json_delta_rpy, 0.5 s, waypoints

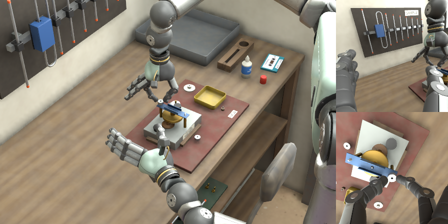R 568 -206 126, 0 0 -100, 100 7 0, 14, tips 0 -17 145, 23 103 129, 0 15 147, -23 102 129. L 577 72 225, 66 -74 14, -70 -67 -24, 126, tips 0 76 145, 23 -74 147, 0 -74 147, -23 -74 147. Base. Camera 278 1133 1249, 15 -74 -65, -98 -18 -1

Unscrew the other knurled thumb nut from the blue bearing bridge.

{"right": {"position": {"x": -0.2, "y": -1.4, "z": -5.5}, "rotation": {"roll": 0.1, "pitch": -0.4, "yaw": 1.4}, "grip": 0.06, "thumb": {"thumb_x": 0.0, "thumb_y": 4.0, "thumb_z": 0.0}, "index": {"index_x": 0.0, "index_y": -0.1, "index_z": 0.1}, "middle": {"middle_x": 0.0, "middle_y": -5.0, "middle_z": 0.0}, "ring": {"ring_x": 0.0, "ring_y": 0.4, "ring_z": -0.5}}, "left": {"position": {"x": -0.1, "y": 0.1, "z": 0.0}}, "base": {"forward": -0.1, "left": 0.0, "turn_left": 0.0}}
